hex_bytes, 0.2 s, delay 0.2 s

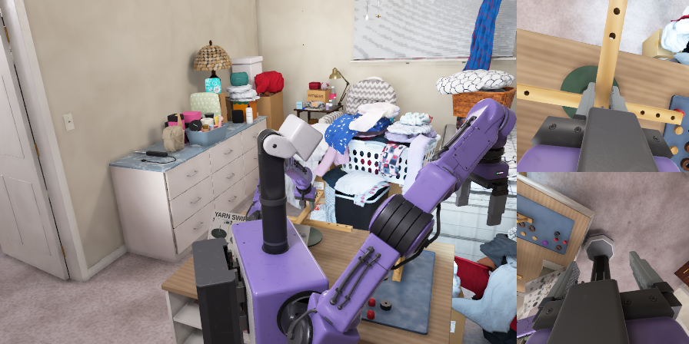R 476 431 842, 0 100 0, 20 0 -98, 94. L 186 823 1727, 17 90 40, 91 1 -42, 29. Base. Camera 1770, -2 34 94, 100 6 0

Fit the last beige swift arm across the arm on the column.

8008008008008008000007FA7BC81E82281181FD56800800800
